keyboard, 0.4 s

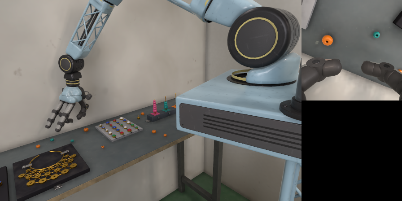R -397 374 905, -13 99 0, -43 -5 -90, 30, tips 0 -28 158, 30 125 157, 0 25 160, -30 124 157. Base. Camera 457, -2 31 95, 100 7 0

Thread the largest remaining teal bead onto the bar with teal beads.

> a78 f29 s32 e4 j1
